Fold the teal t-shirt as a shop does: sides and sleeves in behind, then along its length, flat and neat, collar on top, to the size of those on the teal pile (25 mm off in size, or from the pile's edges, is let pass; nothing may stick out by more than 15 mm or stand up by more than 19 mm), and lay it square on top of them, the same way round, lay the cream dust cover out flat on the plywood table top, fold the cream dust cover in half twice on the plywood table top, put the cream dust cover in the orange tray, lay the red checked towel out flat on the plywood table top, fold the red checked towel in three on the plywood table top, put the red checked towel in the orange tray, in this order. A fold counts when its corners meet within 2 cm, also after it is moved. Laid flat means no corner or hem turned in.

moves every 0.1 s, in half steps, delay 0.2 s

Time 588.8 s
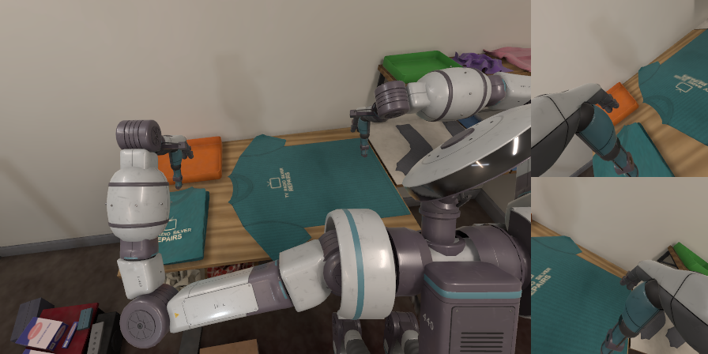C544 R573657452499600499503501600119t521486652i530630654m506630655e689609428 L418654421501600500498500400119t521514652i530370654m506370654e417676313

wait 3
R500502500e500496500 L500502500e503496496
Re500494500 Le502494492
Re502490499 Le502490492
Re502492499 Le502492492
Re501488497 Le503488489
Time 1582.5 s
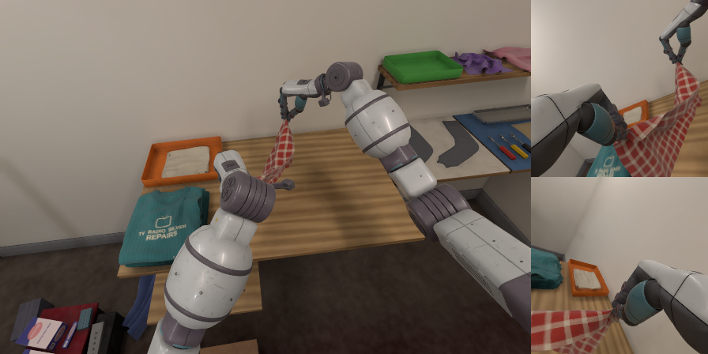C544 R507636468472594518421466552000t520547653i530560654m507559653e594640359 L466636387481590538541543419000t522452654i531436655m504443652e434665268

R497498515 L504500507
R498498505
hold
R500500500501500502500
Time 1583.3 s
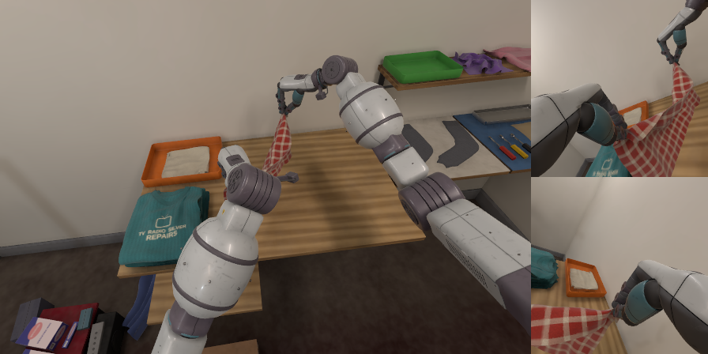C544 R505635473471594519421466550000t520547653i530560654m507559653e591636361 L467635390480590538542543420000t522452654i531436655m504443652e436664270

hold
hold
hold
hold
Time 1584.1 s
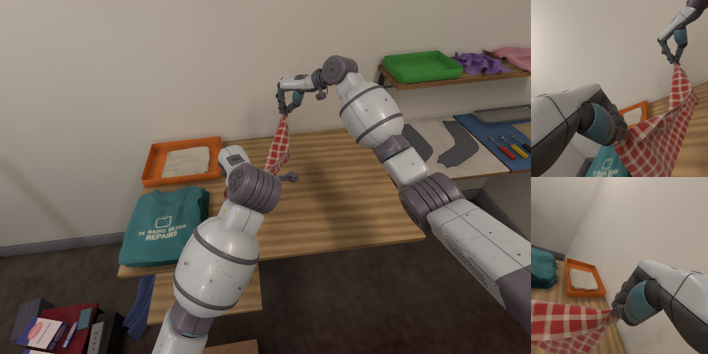C544 R505636473471594519421466550000t520547653i530560654m507559653e591636361 L467635390480590538542543420000t522452654i531436655m504443652e436664270

hold
hold
hold
hold
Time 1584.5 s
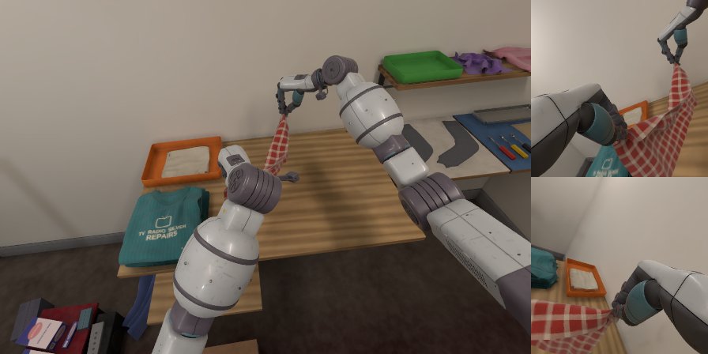C544 R505636473471594519421466550000t520547653i530560654m507559653e591636361 L467635390480590538542543420000t522452654i531436655m504443652e436664270

B500499501
B500496503
B500492506
B499488509
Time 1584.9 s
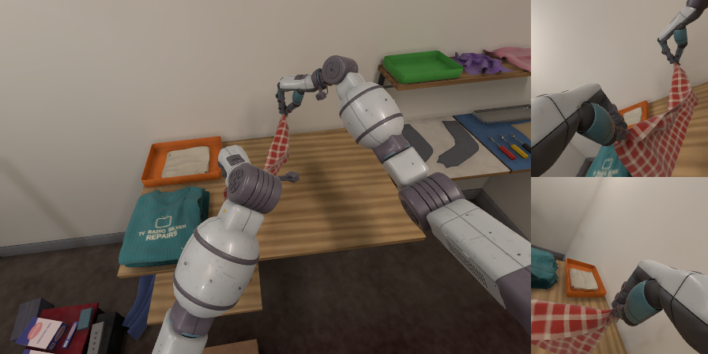C544 R505635473471594518421466550000t520547653i530560654m507559653e591636361 L467635390480590538542543420000t522452654i531436655m504443652e436664270

Lt505458480 B499485511
L503500501 B499482513
B499479516
B499475519
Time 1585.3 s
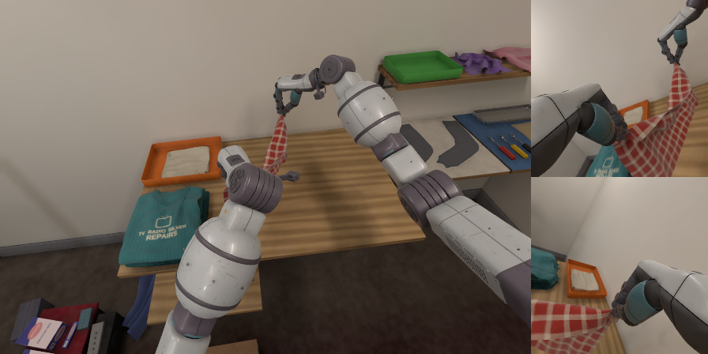C544 R503636474471594518419466548000t520547653i530560654m507559653e592636365 L467635390479590537544543421000t522452654i531436655m504443652e439664269

B499472521
B499470523
B499468524
B499465526
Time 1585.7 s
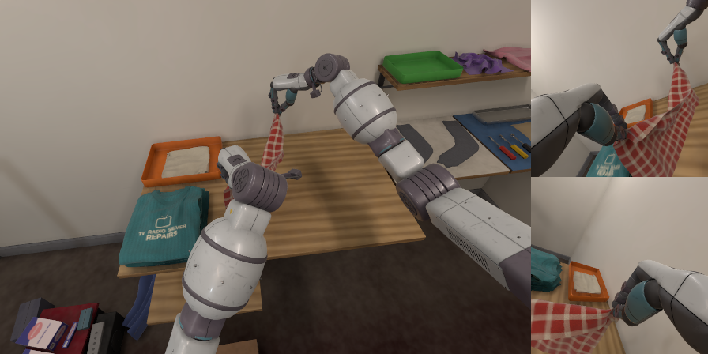C544 R498635475470594516417466544000t520547653i530560654m507559653e593636371 L467635389477590536549543424000t522452654i531436655m504443652e446664267

B499463527
B499462529
B499461530
R500500500 B499459531
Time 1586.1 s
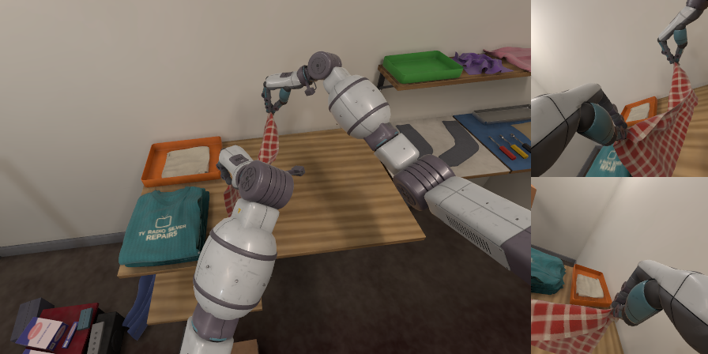C544 R492635477469594514414466537000t520547653i530560654m507559653e593636380 L467635389475590534554543428000t522452654i531436655m504443652e456664265

B498458531
B498458531
B499458532
B499458532
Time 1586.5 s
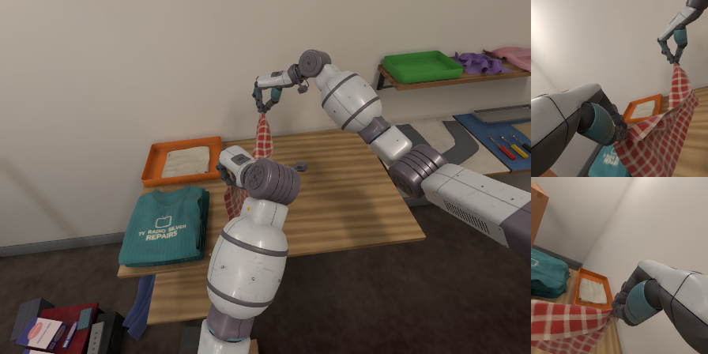C544 R484636478468594511411466530000t520547653i530559654m507559653e594636391 L467635388472590532560543432000t522452654i531436655m504443652e466664264

B499459531
B499460530
B499461529
B499462529
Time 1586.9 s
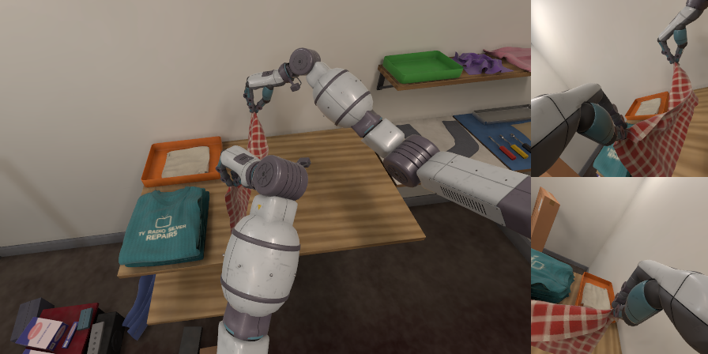C544 R475636479467594508409466522000t520547653i530559654m507559653e593636402 L467636388469590529566543438000t522452654i531436655m504443652e477664264

B498464527
B499466526
B499468524
B499471522
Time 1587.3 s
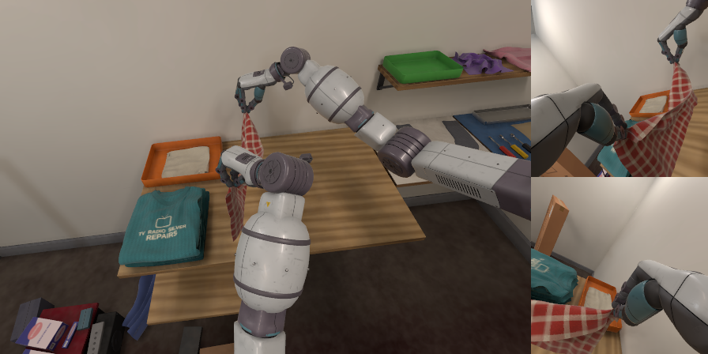C544 R468636479466594505407466514000t519547653i530559654m507559653e591636411 L467635387467590527571543444000t522452654i531436655m504443652e487664264

B499474520
B499477517
B499479515
B499483513
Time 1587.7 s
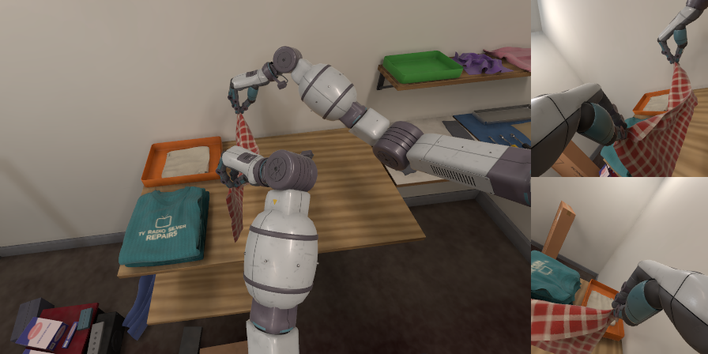C544 R462636478466594503406466509000t519547653i530559654m507559653e589636418 L467635387465590525574543448000t522452654i531436655m504443652e494664265

B499486511
B499490508
B500493505
hold
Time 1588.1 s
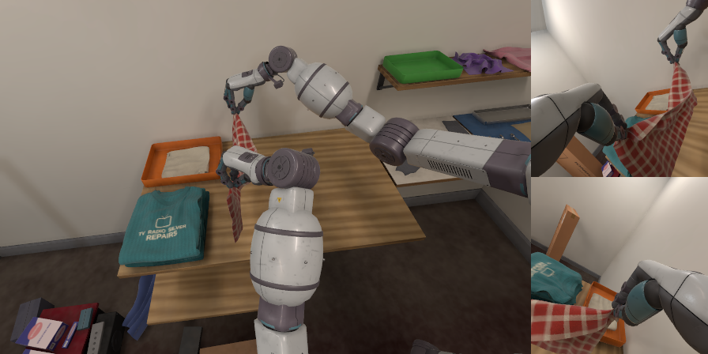C544 R459636478466594502406466505000t519547653i530559654m507559654e589636421 L467635386464590523576543451000t522452654i531436655m504443652e498664266

hold
hold
hold
hold
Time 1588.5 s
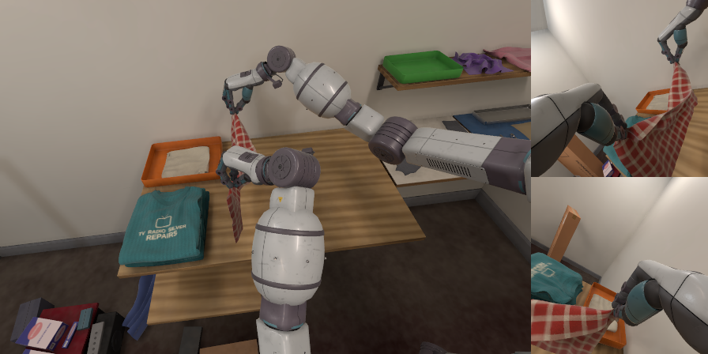C544 R459636478466594502406466505000t519547653i530559654m507559654e588636422 L467636386464590523576543451000t522452654i531436655m504443652e498664266

hold
hold
hold
hold
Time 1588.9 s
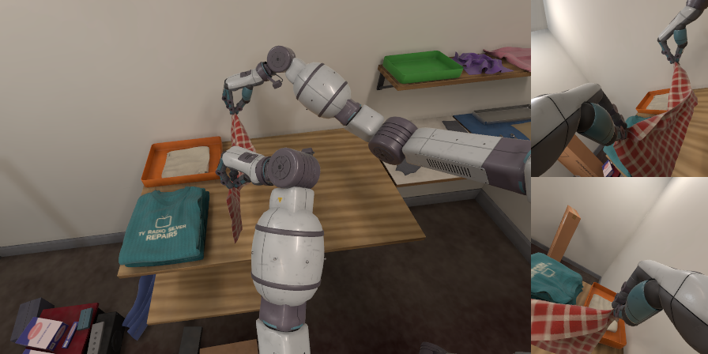C544 R459635478466594502406466505000t519547653i530559654m507559654e588636422 L467635386464590523576543451000t522452654i531436655m504443652e498664266

hold
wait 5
R499500503
R501502506 L501502502499498498500
R501504511501498497500 L502506503
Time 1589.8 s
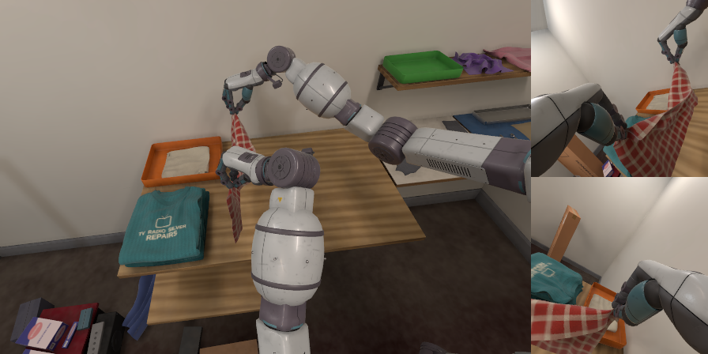C544 R459636478466594502406466505000t519547653i530559654m507559654e588636422 L467635386464590523576543451000t522452654i531436655m504443652e498664266

R502508515500498496500 L503508505498496497500
R501508518500498496500 L504508507497496495500
R502508520500498496500 L504508507497496495500
R501508522500498496500 L501510506497494495500
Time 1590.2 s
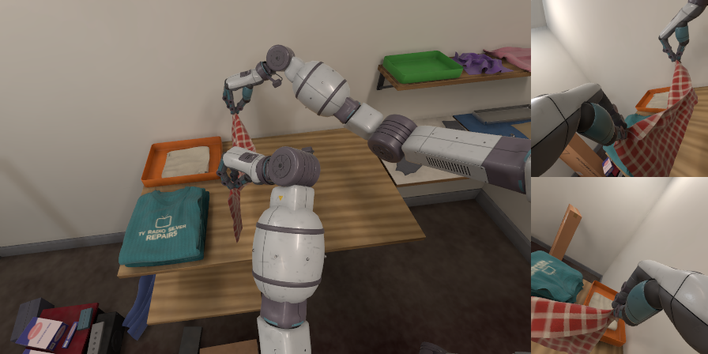C544 R459637480468595501405468504000t519547653i530559654m507559654e587634422 L467637387466592521578540452000t522452654i531436655m504443652e499664268

R501508522500498496500 L501510506497494495500
R501510522502498495500 L504510507497494495500
R503510521502498495500 L504510507497496495500
R503508521500498496500 L504510507498496497500e495492507
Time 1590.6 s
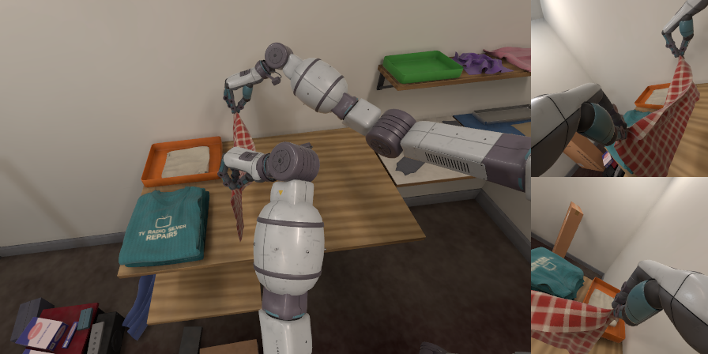C544 R459639485471596501404471502000t519547653i530559654m507559654e585629423 L468639388469593518581536454000t522452654i531436655m504443652e500664272

R503508521500498496500 L501508506498496497500e488482502
R502510520500498496500 L502508503497496495500e485480502
R500506516500498496500 L502506503497496495500e488482502
R501508513 L502508503498496497500e493490504
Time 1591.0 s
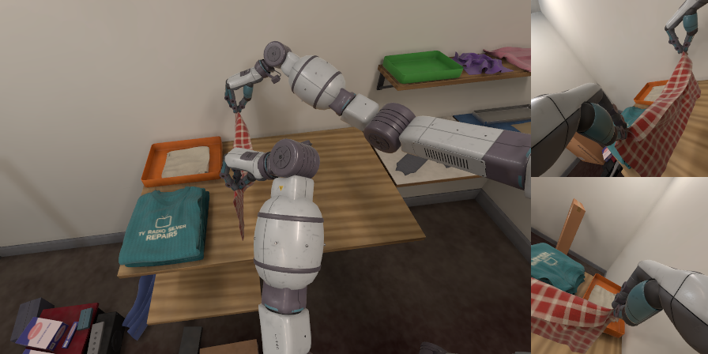C544 R460641489474596500404474501000t519547653i530559654m507560654e582624423 L469641389471594516583533456000t522452654i531436655m504443652e498662273

R500502509501500497500
R501500506502500499500 L501502502
hold
hold
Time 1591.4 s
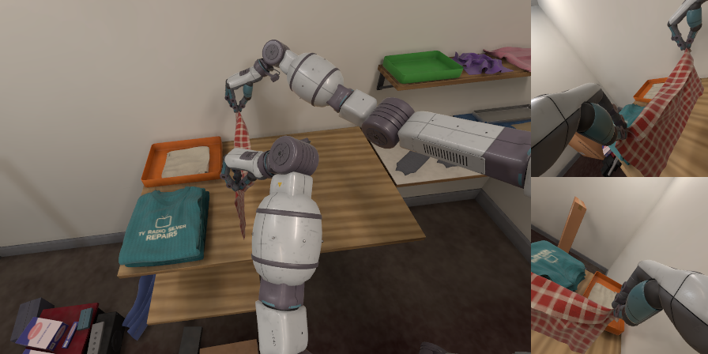C544 R460642491476597500403476500000t519547653i530559654m507560654e581621423 L469642390472595514585531457000t522452654i531436655m504443652e497660273

hold
hold
hold
hold
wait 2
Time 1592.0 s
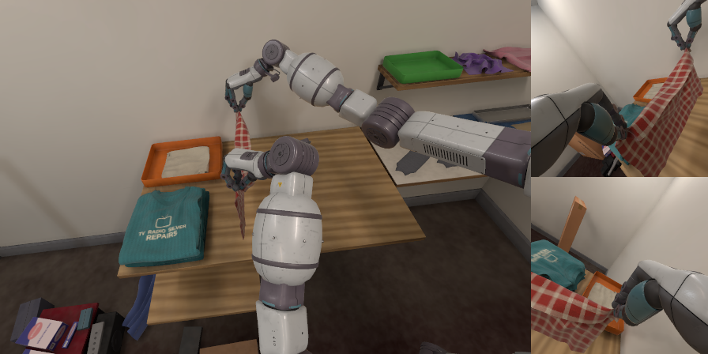C544 R460642491475597500403475500000t519547653i530559654m507560654e581621423 L469642390472595514585531457000t522452654i531436655m504443652e498660273

R504504500 L503502498
R506510499 L506508499499500498500
R512516498 L512514498
R515520498 L517518497498500497500
R522524499499498498500 L520522495
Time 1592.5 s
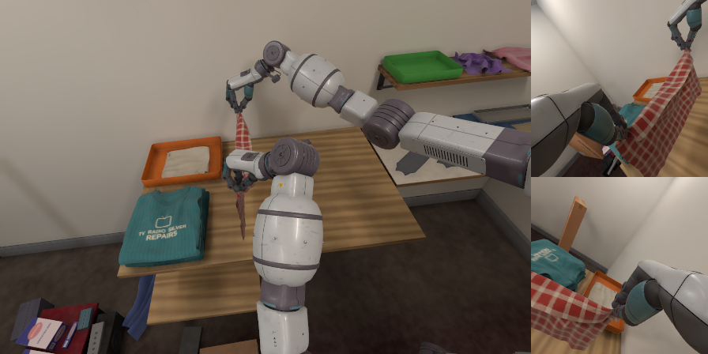C544 R461643491476597500403476500000t519547653i530559654m507560654e582623423 L470643390473595514585530457000t522452654i531436655m504443652e498661273

R524526498 L523524496
R524528498 L526528497499498498500
R524528498 L526526497
R525528500 L525526500
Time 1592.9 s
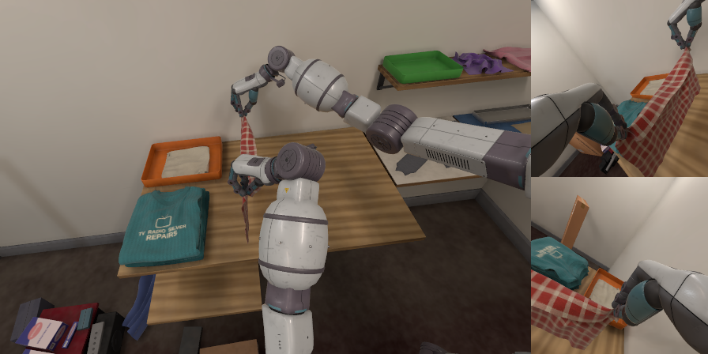C544 R466649490476597500403476499000t519547653i530559654m507560654e587629424 L475648389474596513585529457000t522452654i531436655m504443652e501665272

R527526499501500497500 L524528498499500498500
R526528497 L527528499e509512495
R526528497 L526526497499500498500
R525528500 L526526497499498498500
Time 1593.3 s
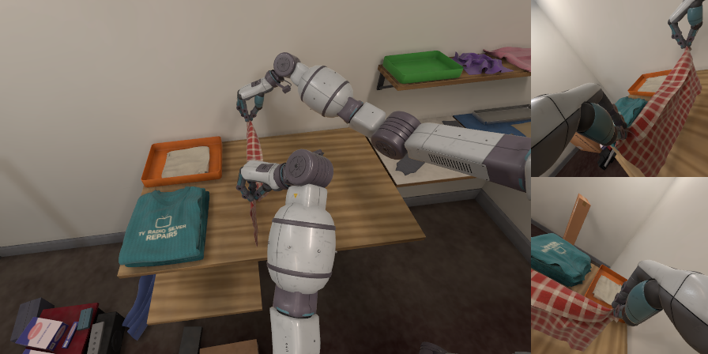C544 R471654490477597500403477500000t519547653i530559654m507560654e592635424 L480654389475596513586528457000t522452654i531436655m504443652e503668271

R525528500 L527526499
R526526497 L528528500499500498500
R527528499499500498500 L528528500
R527526499 L527526499499500498500
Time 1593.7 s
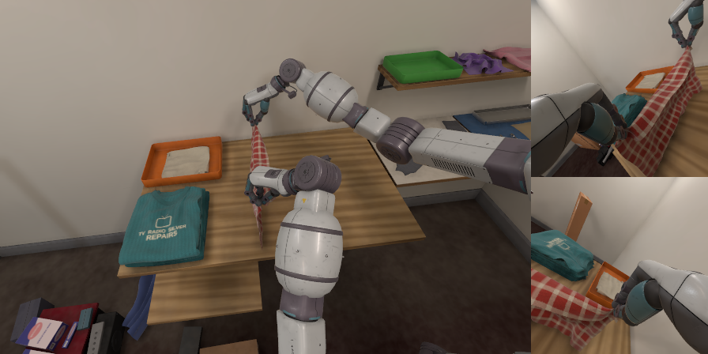C544 R476660490477597500403477500000t519547653i530559654m507560654e597641424 L485659388476596512586527457000t522452654i531436655m504443652e506671270

R527526499 L527524499499498498500
R527526499 L528526500
R528526500499498498500 L528528500
R528526500 L528528500499500498500e510510497
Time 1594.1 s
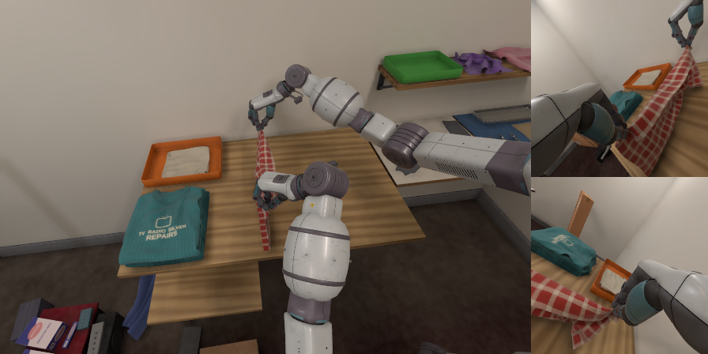C544 R482665490478598500402478500000t519547653i530559654m507560654e603646424 L491665388477597512587526457000t522451654i531436655m504443652e509675270

R527526499499500498500 L527526499
R527526499 L527524499
R527524499 L528526500499500498500
R528526500499500498500 L528526500
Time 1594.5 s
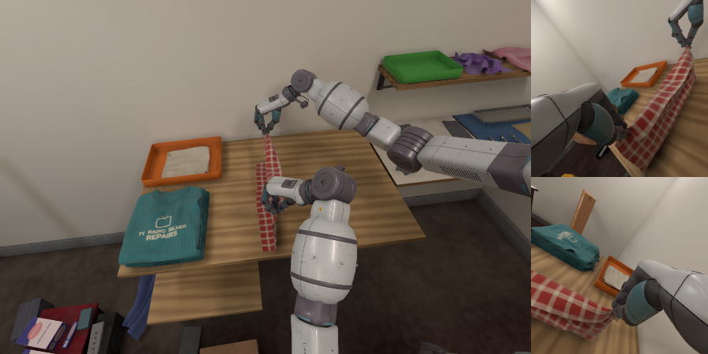C544 R487670490479598500402479500000t519547653i530559654m507560654e608649424 L497670388478597511587525457000t522451654i531436655m504443652e512677269

R528526500 L528526500499498498500
R528526500501498497500 L527526499
R528526500 L527526499499498498500
R527528499 L527528499
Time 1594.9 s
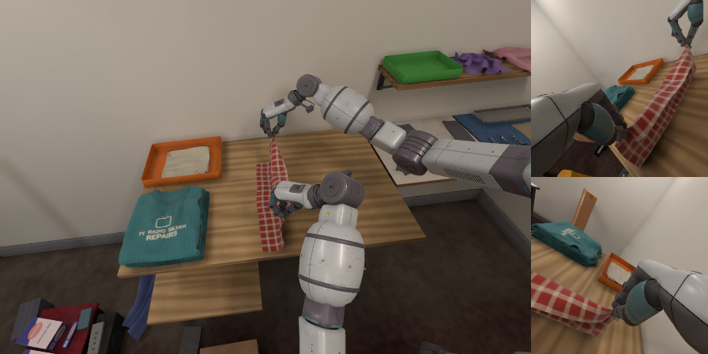C544 R493675490480598500402480500000t519547653i530559654m507560654e613653424 L502675388479597511587524458000t522451654i531436655m504443652e515680269

R527528499 L528528500499500498500
R528530500499500498500 L528528500
R526528501 L528528500e512510498
R526528501 L528528500499498498500e512508498
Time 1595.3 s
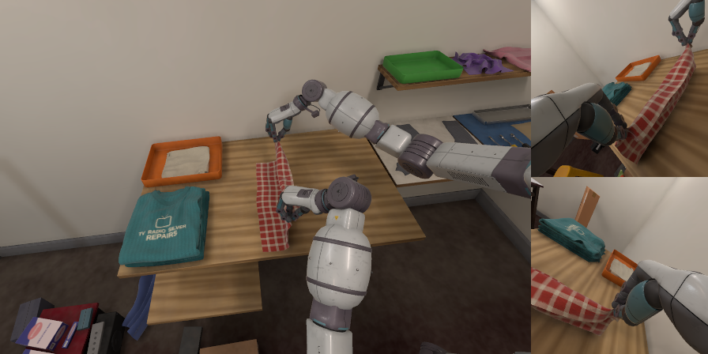C544 R499681490480598500402480499000t519547653i530559654m507560654e619656423 L508681388479597510588523458000t522451654i531436655m504443652e519683269

R528528500501498497500 L528528500e513510499
R528528500 L530528499
R528528500 L530530499
R528526500 L528526500499500498500
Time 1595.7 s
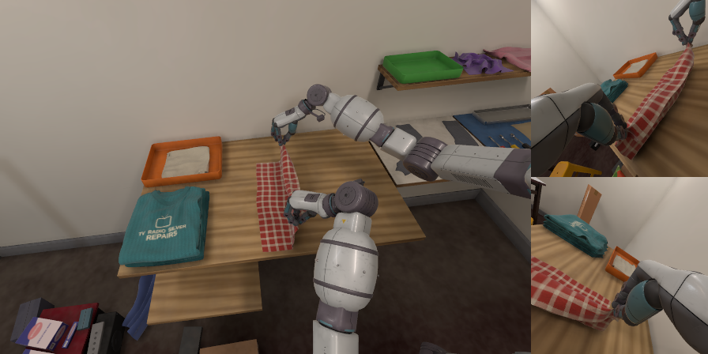C544 R505687490482598500402482499000t519547653i530559654m507560654e623659422 L514687388480598510588522458000t522451654i531436655m504443652e522685268

R530524499 L528524500
R530524499 L530522499
R531520501499498498500 L531520501499498498500
R531518501 L531518501
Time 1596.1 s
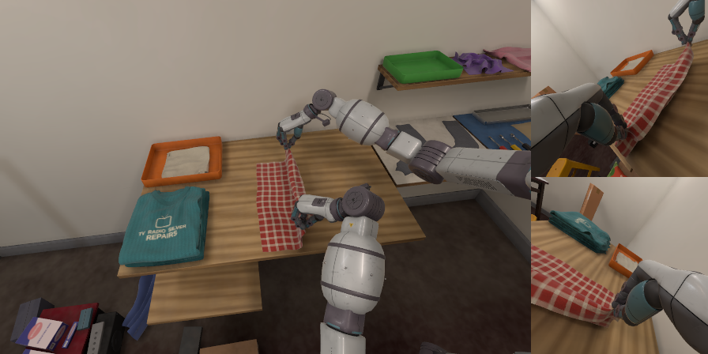C544 R510692490482598500402482499000t519547653i530559654m507560654e629662421 L520692388481598509588521458000t522451654i531436655m504443652e526688268

R531516501 L531516503
R531514501501500497500 L532514500
R532510500 L532510500e513504507
R535508501 L534508499e511504508
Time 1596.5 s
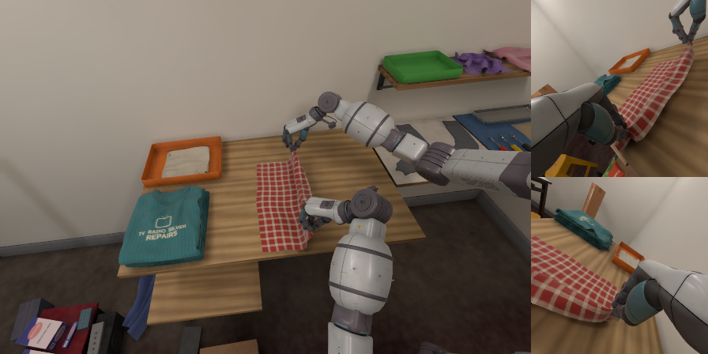C544 R517696490483598499402483498000t519547653i530559654m507560654e634663421 L526695388481598509589521459000t522451654i531436655m504443652e530690269

R536508503 L537508500e514506508
R538510502 L538508502e519508510
R535506501 L537506504e520506512
R535506501 L534504504e518504511
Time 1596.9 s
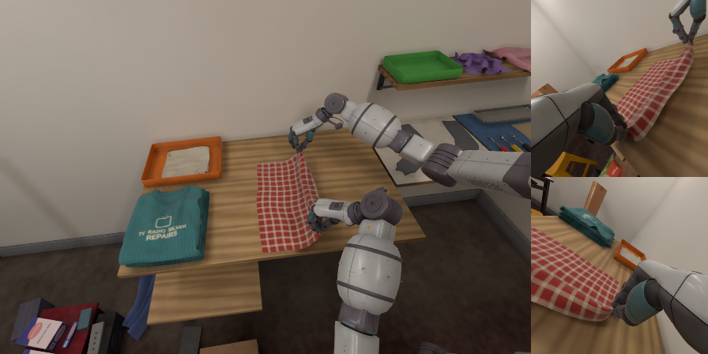C544 R524697491483599500401483498000t519547653i530559654m507560654e640665421 L533697388481598509589521459000t522451654i531436655m504443652e533692270

R531502501 L531504501
R523502501 L523502501
R514502501 L516502500
R507502501 L509500500
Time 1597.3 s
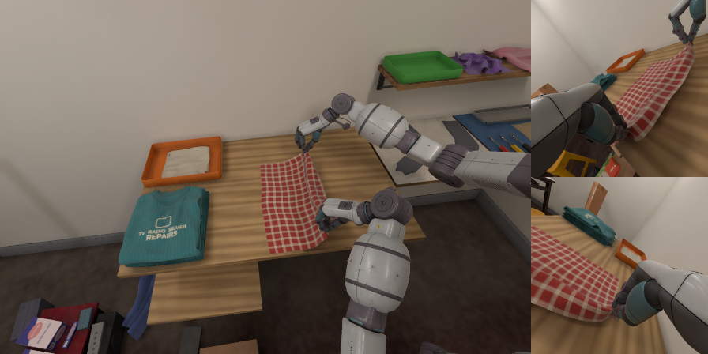C544 R530698491483599500401483498000t519547653i530559654m507560654e646665420 L539698389481598509589521459000t522451654i531436655m504443652e536692272

L503500501
hold
hold
hold
hold
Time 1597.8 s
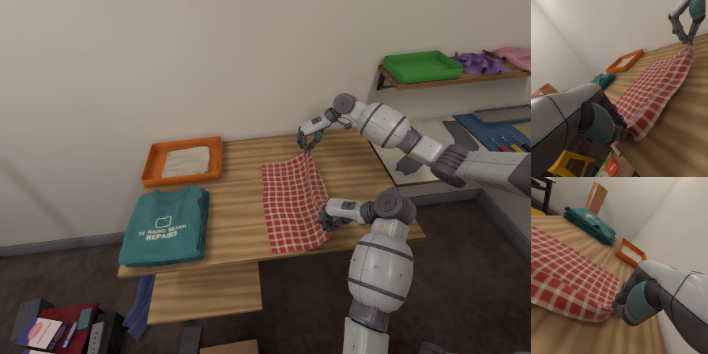C544 R531698491483599500401483498000t519547653i530559654m507560654e647665420 L540698389481598509589521459000t522451654i531436655m504443652e536693272

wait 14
R500502500 L500502500
R500504500 L500504500
R500508500 L500508500
R500512500 L500512500
R500514500 L500514500
R500516500 L499516498
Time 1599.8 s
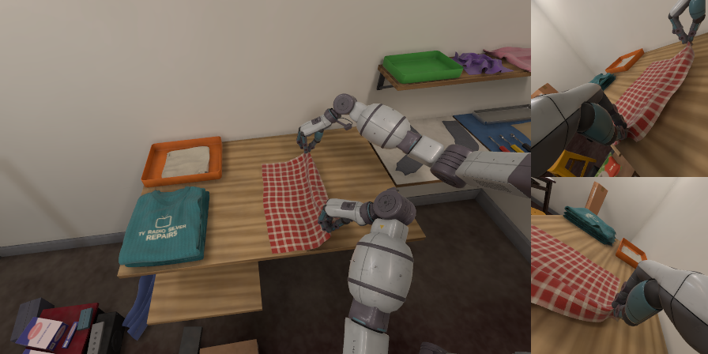C544 R531699491483599500401483498000t519547653i530559654m507560654e646666420 L540699389481598509589521459000t522451654i531436655m504443652e537693272

R500514500 L499516498
R499516498 L499516498
R497514499501500502500 L500514500
R498514501 L500516500
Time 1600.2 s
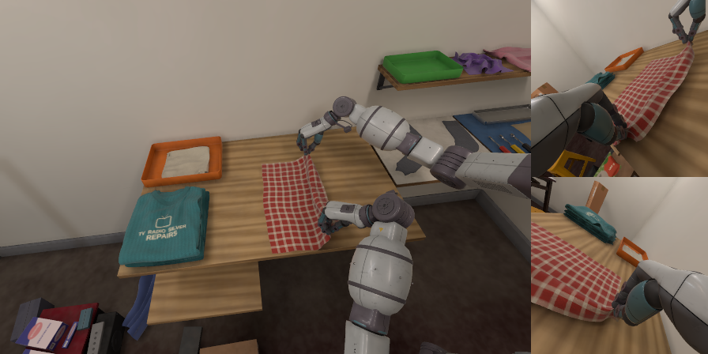C544 R531702491483599500401483498000t519547653i530559654m507560654e646667419 L540702389481598508589521459000t522451654i531436655m504443652e537694270

R501514502 L500516500e497502495
R501514502 L500516500e497500495
R503516501 L502514499e500502496
R504514500 L504514500e504504495
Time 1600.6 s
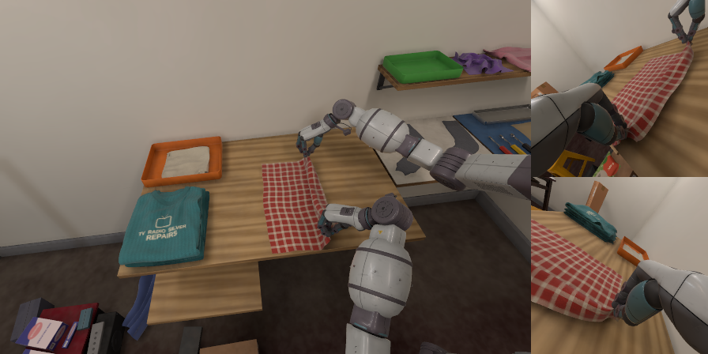C544 R531705491482598500402482498000t519547653i530559654m507560654e646668418 L540705389481598509589521459000t522451654i531436655m504443652e537694269

R507516501 L506516499e506504494
R507514501 L509516500e507504496
R508514502 L509514500
R509518500 L509516500
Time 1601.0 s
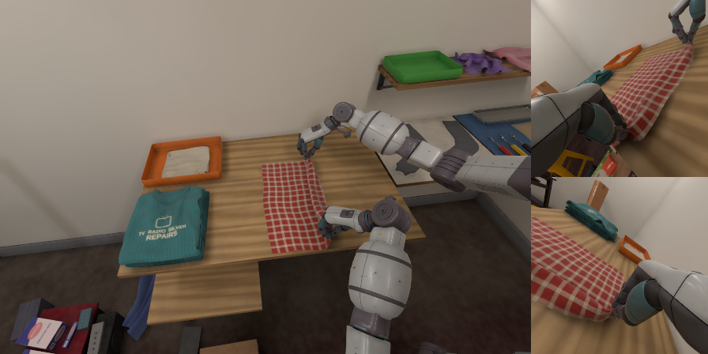C544 R532708491482598500402482498000t519547653i530559654m507560654e647668418 L541708389481598509589521459000t522451654i531436655m504443652e538695268

R509514500 L507512501
R509512500 L509514500
R507510501 L509512500
R506510503 L507510501
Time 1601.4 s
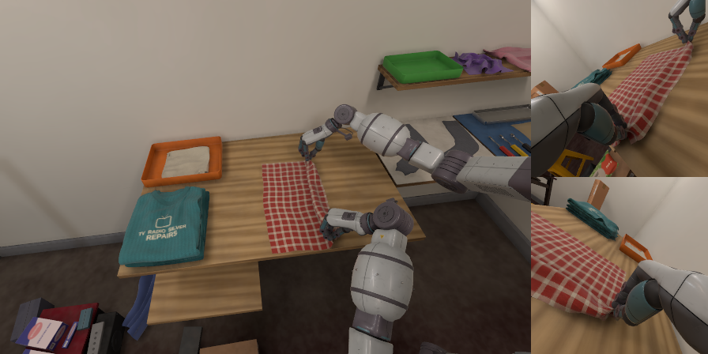C544 R534711491483598500402483498000t519547653i530559654m507560654e648670417 L543711389481598509589521459000t522451654i531436655m504443652e540696268

R505508502 L504506500
R504506500 L504504500
hold
hold
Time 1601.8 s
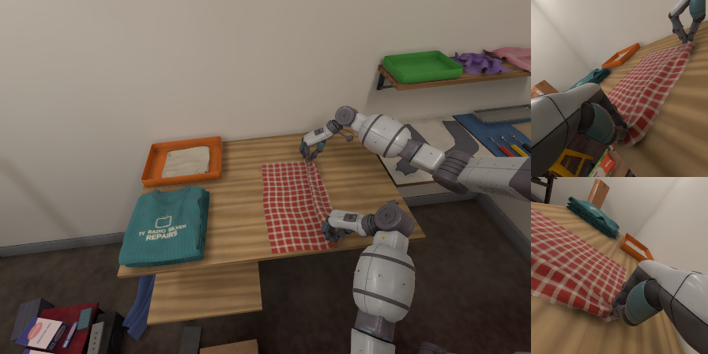C544 R535713491482598500402482498000t519547653i530559654m507560654e648670416 L544713389481598509589521459000t522451654i531436655m504443652e541696267

L500502500
hold
hold
hold
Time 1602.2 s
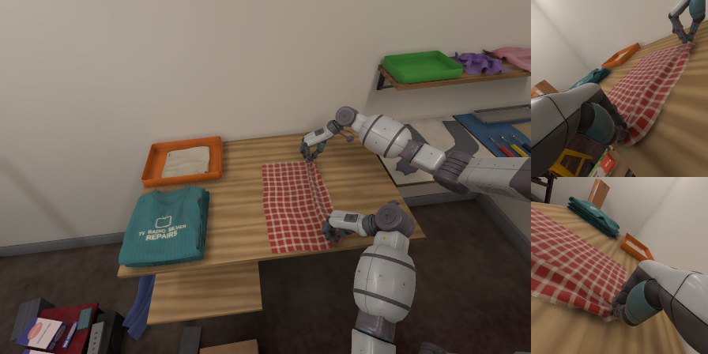C544 R535713491482598500402482498000t519547653i530559654m507560654e649670416 L545713389481598509589521459000t522451654i531436655m504443652e541696267

hold
R500502500
R500504500 L500502500
R500506500 L498504501
hold
R498504501 L500504500
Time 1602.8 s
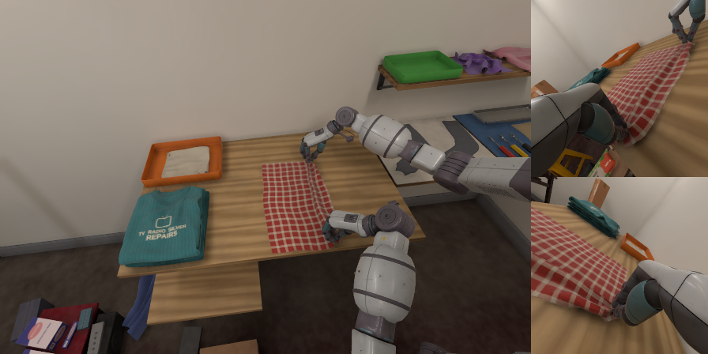C544 R535714491482598500402482498000t519547653i530559654m507560654e648670416 L545714389481598509589521459000t522451654i531436655m504443652e541697267

L500504500
R500502500 L500504500
L498502501
R500502500
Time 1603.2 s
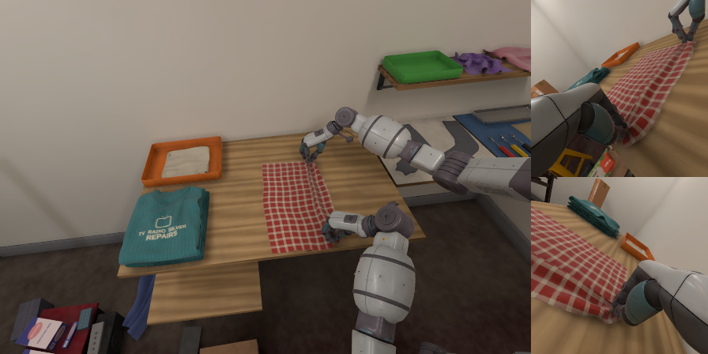C544 R535714491482598500402482498000t519547653i530559654m507560654e648670416 L544715389481598509589521459000t522451654i531436655m504443652e541697267

hold
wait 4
Rt506532485i498481490m499492495 Lt503464483i498524488m502504497
R501500502t504511494i499501498m498508499 Lt501487494i499505497m501490501
Rt503487500i500524501m499522501 L501500502t499514499i499482500m500478503
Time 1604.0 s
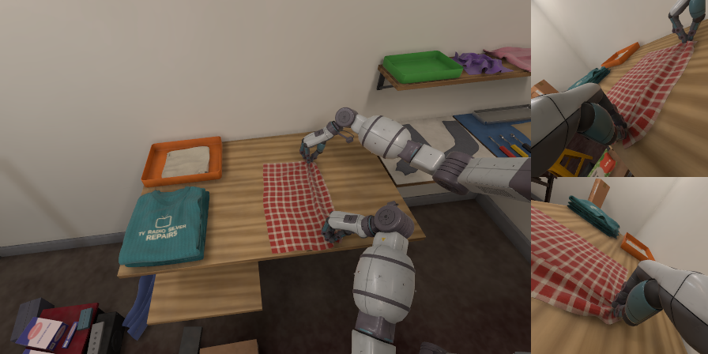C544 R535714491482598500402482498000t519547653i530559654m507560654e648670416 L544715389481598509589521459000t522451654i530435656m505443652e541697267

Rt502477501i499529501m500528502 Lt499525500i500476500m500470503
Rt503472502i500527500m501522501 Lt500529500i500476499m501475501
Rt500485501i500514500m500513500 Lt500519500
Rt500495500m500505500 Lt500513500i500495499m501495500
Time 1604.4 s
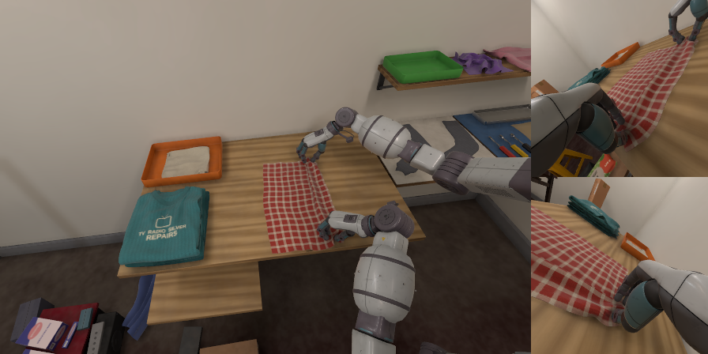C544 R535714492482598500402482498037t521529653i530587655m506587655e648670416 L544714389481598509589521459034t521468653i530413655m505413655e541697267

Rt500501500i500500501 Lt500509500i500499500
Ri500499500 Lt500508501
R500500500 Lt500508501
L502504499
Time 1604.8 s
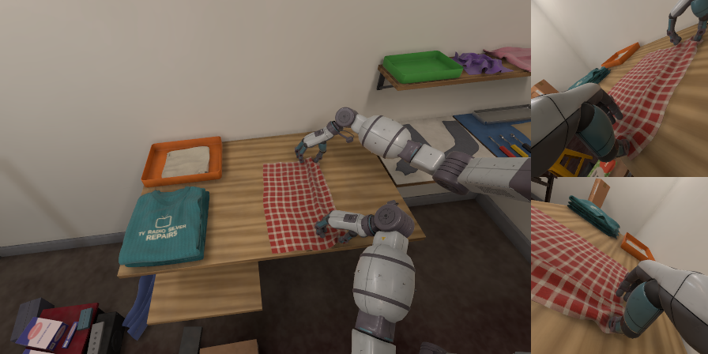C544 R535714492483598500402483498046t521524653i530591655m506592655e648670416 L544714389481598509589520459047t521475652i530408654m506408655e541697267

R500502500 L503504501t500506501
R501504502 Lt500505501
R501506502 L501504502t500504502
L501504502
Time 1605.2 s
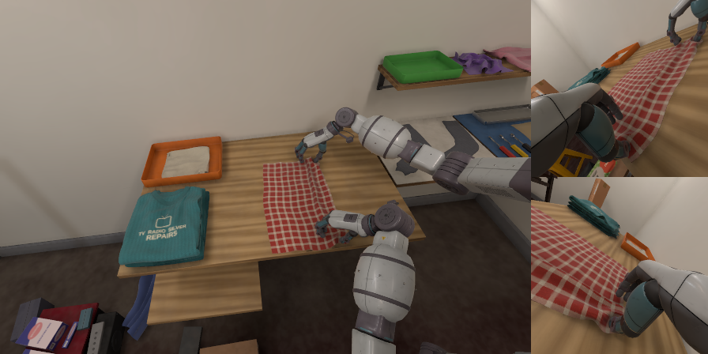C544 R535715491483598500402483498046t521525653i530591655m506592655e648670416 L545714389482598509589520459049t521477653i530409654m506408655e541697268

R498504501 L502504503
Lt501503501
R499504503 L502504503
Lt502502500
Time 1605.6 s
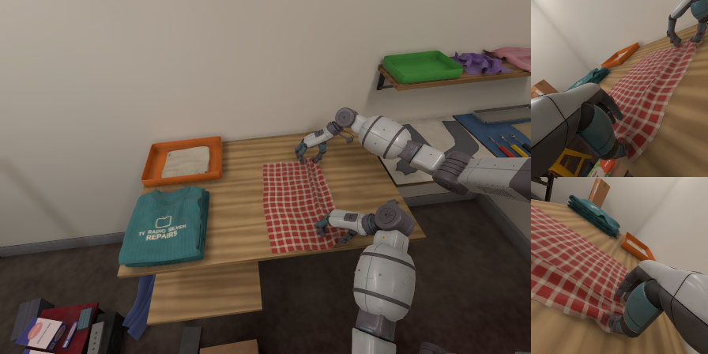C544 R535715492483598500402483498045t522525653i530591655m506592655e648670416 L545713389482598509589520459049t520477654i530409654m506408655e542696268

L502504503
R501506502t499499501 L502504503
Lt502501500
R501504502 L502504503
Rt499498500 Lt502500500
